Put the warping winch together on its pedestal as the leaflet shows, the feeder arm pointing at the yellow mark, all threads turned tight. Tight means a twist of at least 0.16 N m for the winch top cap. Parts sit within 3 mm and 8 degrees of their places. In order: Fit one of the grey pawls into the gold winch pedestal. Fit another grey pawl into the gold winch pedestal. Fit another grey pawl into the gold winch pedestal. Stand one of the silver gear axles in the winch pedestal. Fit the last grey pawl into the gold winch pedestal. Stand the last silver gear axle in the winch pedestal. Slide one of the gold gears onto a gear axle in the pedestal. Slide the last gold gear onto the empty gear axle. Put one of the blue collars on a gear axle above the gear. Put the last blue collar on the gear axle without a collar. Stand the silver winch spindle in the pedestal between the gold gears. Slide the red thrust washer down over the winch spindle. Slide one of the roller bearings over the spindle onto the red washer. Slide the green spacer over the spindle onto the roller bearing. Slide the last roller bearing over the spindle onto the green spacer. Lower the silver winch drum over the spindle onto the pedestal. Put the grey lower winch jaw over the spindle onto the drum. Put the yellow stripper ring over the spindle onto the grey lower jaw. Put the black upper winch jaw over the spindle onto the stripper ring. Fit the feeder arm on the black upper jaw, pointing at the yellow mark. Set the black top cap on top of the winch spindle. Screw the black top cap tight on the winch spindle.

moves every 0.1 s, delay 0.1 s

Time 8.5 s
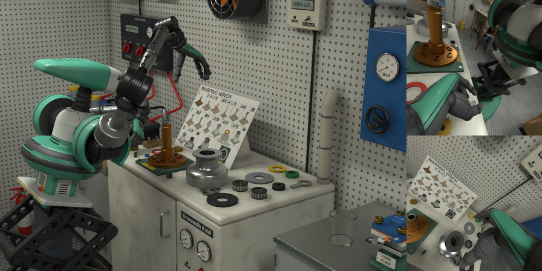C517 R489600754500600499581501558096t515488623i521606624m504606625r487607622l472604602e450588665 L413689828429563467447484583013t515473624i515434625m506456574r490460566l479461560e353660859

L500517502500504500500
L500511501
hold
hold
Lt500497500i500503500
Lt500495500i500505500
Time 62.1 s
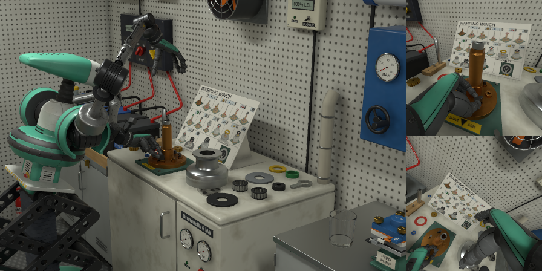C517 R466600787500600499581501558096t515488623i521606624m504606625r487607622l472604602e427588697 L457685785568572487465517408001t515464624i516443625m506455563r490457556l478459551e399634846

L500504500e500512503
L500504500e501512500
L500499500e500499500
L500499500
hold
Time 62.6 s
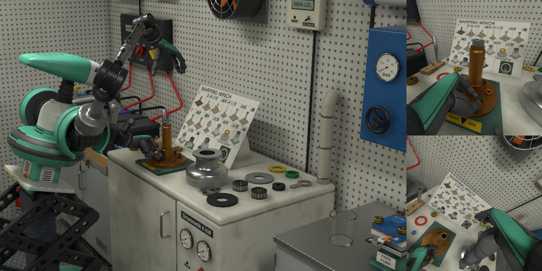C517 R466600787499600499581501558096t515488623i521606624m504606625r487607622l472604602e427588698 L457685785568572487464517408001t516464624i516442626m506455563r490457556l478459551e399638848

hold
hold
hold
L500496500
L500492500e500505501
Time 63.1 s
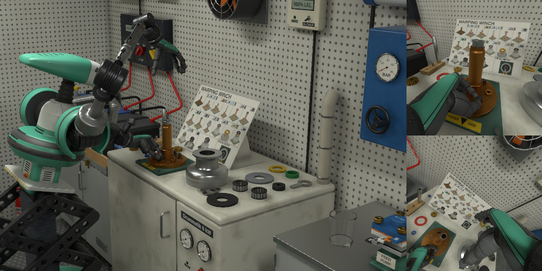C517 R466600787500600499581501558096t515488623i521606624m504606625r487607622l472604602e427588698 L457686785568572486464516408001t516464624i516442626m506455563r490457556l478459551e399637848

hold
hold
hold
hold
L499500501499501500500
L499502501497502500500e497509508
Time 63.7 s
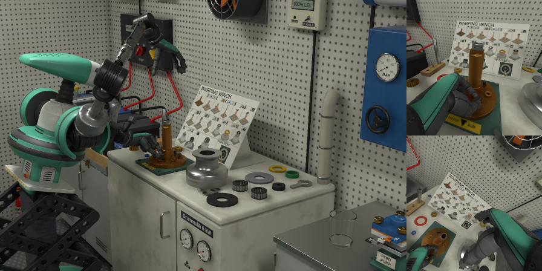C517 R466600787500600499581501558096t515488623i521606624m504606625r487607622l472604602e427589698 L457684785568572487464516408001t516464624i516442626m506455563r490457556l478459551e399638848

L500503501496502501500e497514509
L500503501497502501500e497515508
L500503500
L500503500e499513503
L500504500e500514502
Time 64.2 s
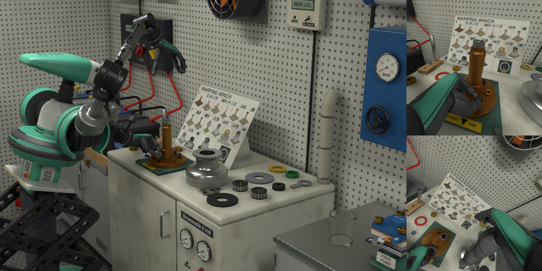C517 R466600787500600499581501558096t515488623i521606624m504606625r487607622l472604602e427588698 L457685785567572482461512409001t516464624i516442626m506455563r490457556l478459551e398643852

L499504500e500514501
L500505500t500486495i502513495e500512500
L500504500e499511501
L500499500e500499500
L501498500
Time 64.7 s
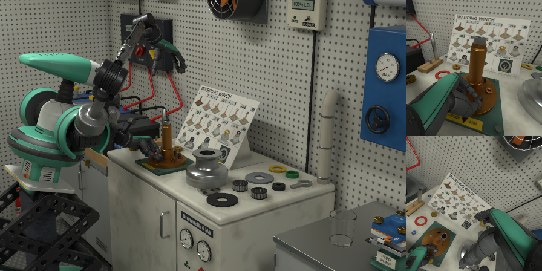C517 R466600787500600499581501558096t515488623i521606624m504606625r487607622l472604602e427588698 L456687785567572481461512409000t516464624i516442625m506455563r490457556l478459551e398650852

hold
hold
hold
hold
Lt500488496i502511496
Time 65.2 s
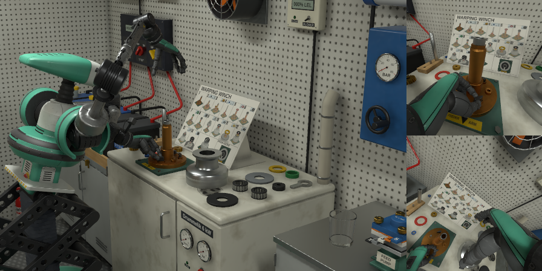C517 R466600787500600499581501558096t515488623i521606624m504606625r487607622l472604602e427588698 L457686785567572482461512409001t516464624i516442625m506455563r490457556l478459551e398648852

Lt500495499i501505499
Lt500501500i500499500
Lt500501500
Lt500501500i500498500
Lt500502500i499498500
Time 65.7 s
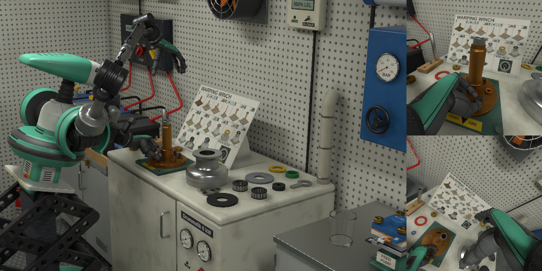C517 R466600787500600499581501558096t515488623i521606624m504606625r487607622l472604602e427588698 L457686785567572482461512409004t516466624i516441626m506455563r490457556l478459551e398648852

Lt500504500i499495500m500500501r500500501
Lt500504500m500499503r500502503l500501504
L500500500m500501506r500502506l500501503
Li500497500m500503506r500501504l501502506
Li500497500m500501506l501501504
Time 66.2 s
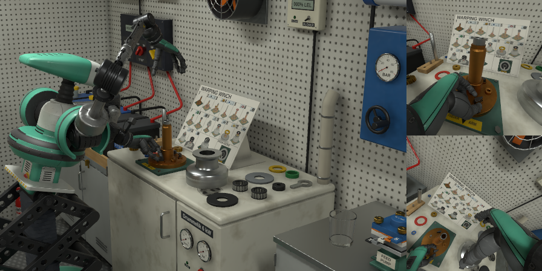C517 R466600787500600499581501558096t515488623i521606624m504606625r487607622l472604602e427588698 L457686785567572482461512409009t516470624i515438625m506456568r490459560l478460554e398648852

Lt499501500i499496500m500500505r500500502l501501504
L500499501m500500502l500500502
L494491510500501502500i499495501m500500502r500500502
L486480522500502504500r500500502l500500501
L480470537501503507500i499496501r500500502e475484540
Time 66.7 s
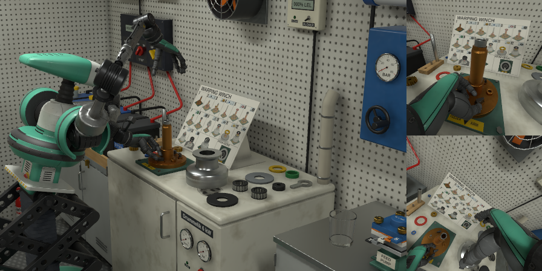C517 R466600786499600499581501558096t515488623i521606624m504606625r487607622l472604602e427589698 L455685787565573481460512409010t515471624i515436625m507457573r490459564l479461559e397648853

L478464547502505510500r500500502e464480549
L479463554502506513500i500501500e455481551
L482464557503507514500e449484548
L484467559503507514500i500502500e447487541
L484468559503506513500e447490534
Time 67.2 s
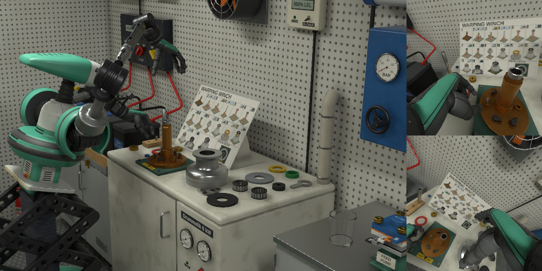C517 R466600787499600499581501558096t515488623i521606624m504606625r487607622l472604602e427589698 L445668812548585479450506413011t515471624i515434626m507456574r490459566l479461560e379640876

L483470559503505511500e447492528
L483468558503503508500e449492522
L482468557502502507500e451494517
L480467556501501505500e454496512
L478467555501501504500e455497509
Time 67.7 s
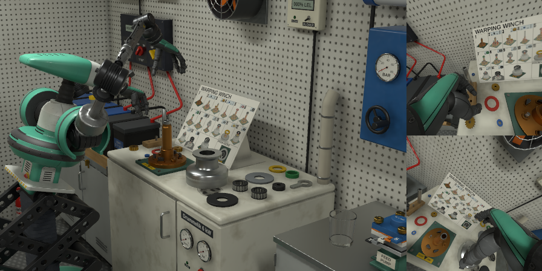C517 R466600787500600499581501558096t515488623i521606624m504606625r487607622l472604602e427589698 L436653841533592479444501417011t515472624i515435626m507456574r490459566l479461560e353636889

L476468553501501504500e460499506
L477471547e464498503
L479479538501500502500e471498501
L486488523
hold
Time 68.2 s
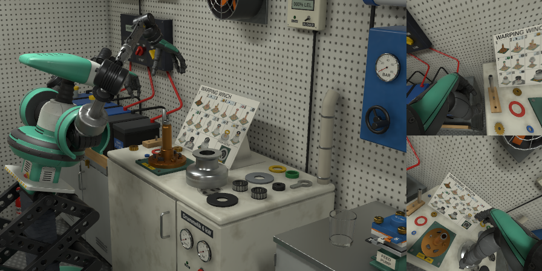C517 R466600787500600499581501558096t515488623i521606624m504606625r487607622l472604602e427589698 L425640864528594480443499418011t515472624i515435626m507456574r490459566l479461560e334635892

L500499501
hold
hold
hold
hold
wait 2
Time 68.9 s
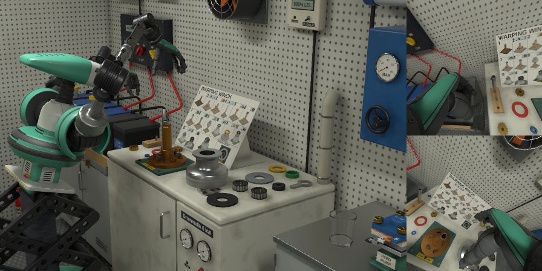C517 R466600787500600499581501558096t515488623i521606624m504606625r487607622l472604602e427589698 L424639865528594480444499417011t515472624i515435626m507456574r490459566l479461560e332635892

B500498500
B500489500
B500475500
B500461500
B500450500
B499444500
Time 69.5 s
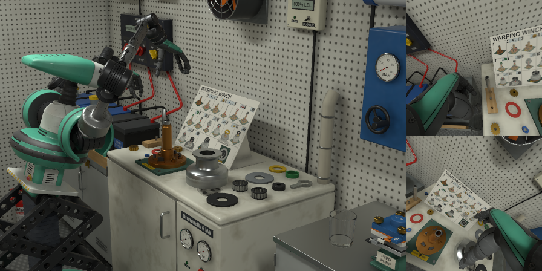C517 R472600779500600499581501558096t515488623i521606624m504606625r487607622l472604602e432589691 L430639857528594480444499417011t515472624i515435626m507456574r490459566l479461560e337635886

B499443500
B500447500
B500455500
B500467500
B500482500
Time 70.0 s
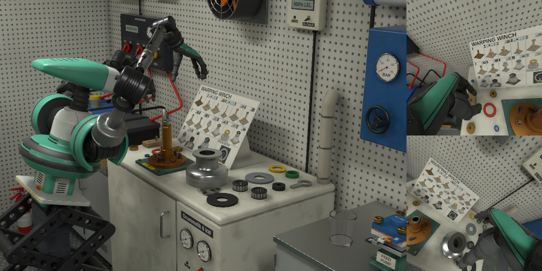C517 R488600756499600499581501558096t515488623i521606624m504606625r487607622l472604602e447589669 L446639835528594480444499417011t515472624i515435626m507456574r490459566l479461560e352635864

hold
hold
hold
hold
hold
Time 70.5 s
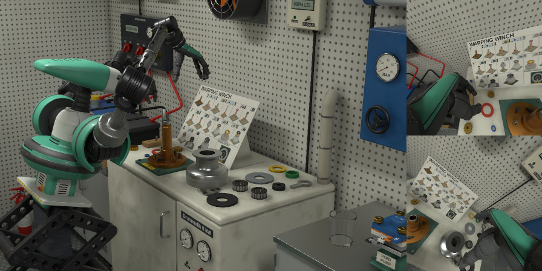C517 R488600755500600499581501558096t515488623i521606624m504606625r487607622l472604602e449589666 L446639834528594480444499417011t515472624i515435626m507456574r490459566l479461560e354635860

hold
hold
hold
hold
hold
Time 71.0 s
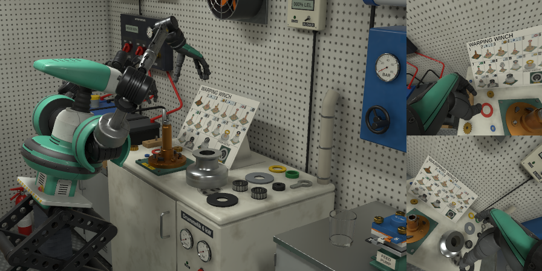C517 R489600754500600499581501558096t515488623i521606624m504606625r487607622l472604602e450589665 L447639833528594480444499417011t515472624i515435626m507456574r490459566l479461560e355635860

L500510508499500498500
L500521518498500496500
L499536531497501495500
L499545538496501494500
L498554541497500494500
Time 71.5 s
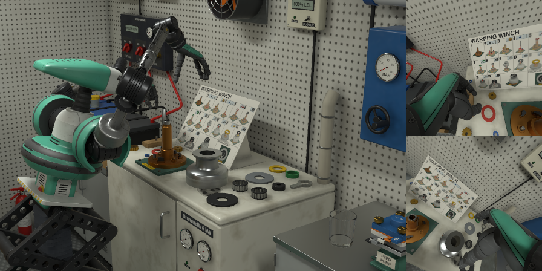C517 R489600754500600499581501558096t515488623i521606624m504606625r487607622l472604602e450589665 L447649841532592477443500418011t515472624i515435626m507456574r490459566l479461560e347640860

L497556540497500495500
L495557537498500496500
L494555535
L497547528
L501534520
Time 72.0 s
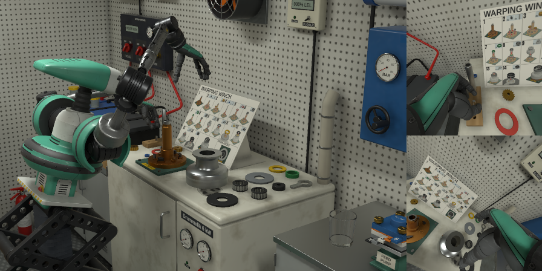C517 R489600754500600499581501558096t515488623i521606624m504606625r487607622l472604602e450589665 L446676860538589473443500418011t515472624i515435626m507456574r490459566l479461560e329648856

L503518511
hold
L500500500
hold
hold
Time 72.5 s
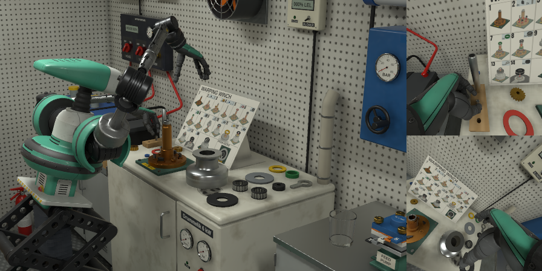C517 R489600754500600499581501558096t515488623i521606624m504606625r487607622l472604602e450589665 L446683864538589474443500418011t515472624i515435626m507456574r490459566l479461560e328649856

L501505499
L502510498
L502514498
L501512499
L500508500
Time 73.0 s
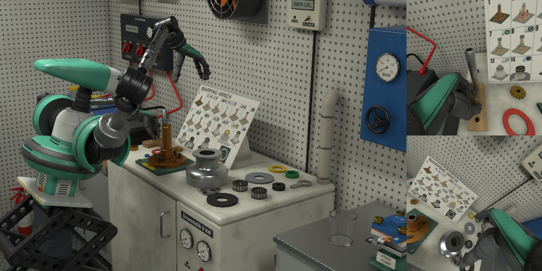C517 R489600754500600499581501558096t515488623i521606624m504606625r487607622l472604602e450589665 L447687863538589473443500418011t515472624i515435626m507456574r490459566l479461560e328650856

hold
hold
Lt500497500i501505500
Lt500495500i501507500
Lt500495500i501508500
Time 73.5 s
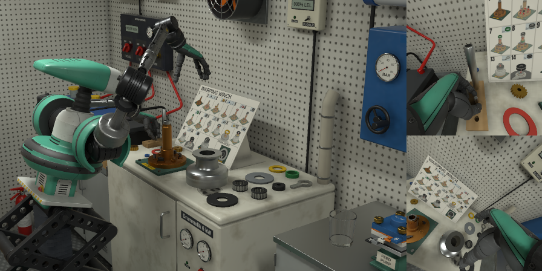C517 R489600754500600499581501558096t515488623i521606624m504606625r487607622l472604602e450589665 L447689863538589474443500418008t515470624i515437626m507456574r490459566l479461560e328651856

Lt500495500i501507500
Lt500495500i501508499
Lt500495500i500503499
Lt501497499i501507498
Lt501491497i502512496m500500498r500500498l500500498
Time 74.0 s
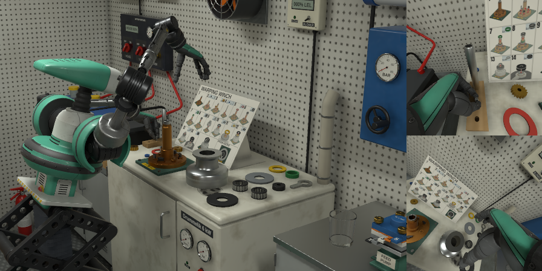C517 R489600754500600499581501558096t515488623i521606624m504606625r487607622l472604602e450589665 L447689863538589474443500418000t515465625i516443626m507456574r490459566l479461560e328651856

Lt501486495i503517494m500500497r500500497l501500497
Lt501486495m500500497r500500497
Li503516494m500500497r500500497l501499497
Lm500500497r500500497
Lm500500497r500500497l500500498
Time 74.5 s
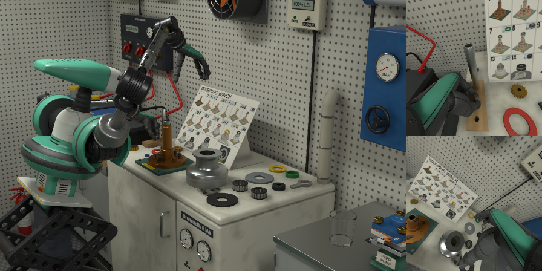C517 R489600754500600499581501558096t515488623i521606624m504606625r487607622l472604602e450589665 L447689863538589474443500418000t514464624i518445626m507456570r490460562l479460556e328651856

Lt503487495i501516493m500500497r500500497l500500498
Lt504492497i500512495m500500497l500500498
Lt504495499i499508497m500500497r500499498l500499498
Lm500499498
Lr499498499l500499499
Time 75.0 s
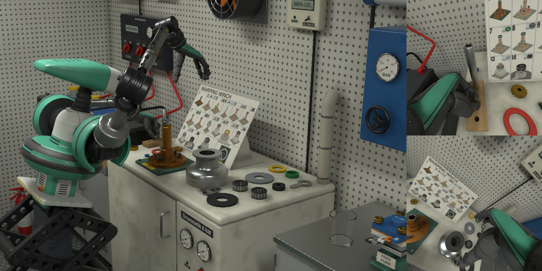C517 R489600754500600499581501558096t515488623i521606624m504606625r487607622l472604602e450589665 L447689863538589474443500418000t515465624i517445626m507456565r490459558l479460553e328651856

Li501507498l500499500
hold
hold
hold
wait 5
L500487500
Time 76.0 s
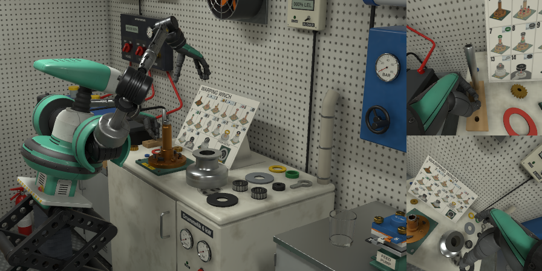C517 R489600754500600499581501558096t515488623i521606624m504606625r487607622l472604602e450589665 L447689863538589474443500418000t515465624i516445626m507455564r490458557l478459552e328651856

L500475498499501500500
L498465489500506499500t501493498i501509497m500500501
L495464478500512500500t501494498i501508497
L494464467500522500500
L496466460499530500500t501492498e502492501
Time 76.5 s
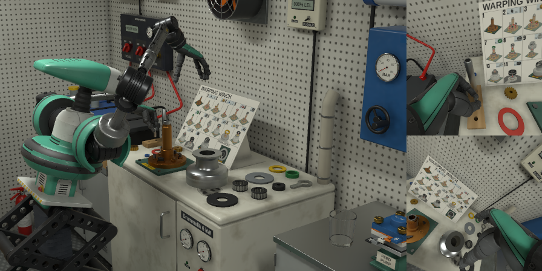C517 R489600754500600499581501558096t515488623i521606624m504606625r487607622l472604602e450589665 L446677859536588471437500422000t516465624i516445626m507455565r490458557l478459552e328649856

L499470458499534499500t501490497i501509497m500500499e508494503
L501473459499536499500t501489497i502510497m500500498r500500499l500500499e516496506
L502478459499536500500t501488496i502512496
L504479459499536500500t501487496i502514495r500499499
L505481458499536500500t502486495i503515494m500500499r500499499
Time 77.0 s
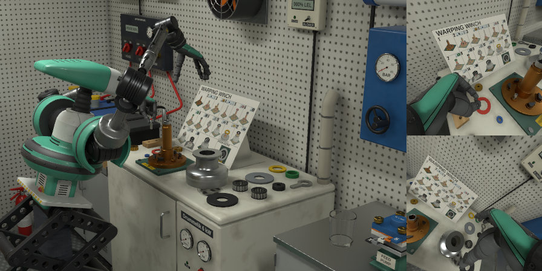C517 R489600754499600499581501558096t515488623i521606624m504606625r487607622l472604602e450589666 L444663839515588455405500468000t516464624i516445626m507455564r490458557l478459552e333647858

L506482457499536500500i503515494
L507484456499535500500t502488496i502513495
L509485456499535500500t501492498i500509497
L511487455499535500500t501494499i500507498
L512488453499535500500t501494498m500500501r500500501
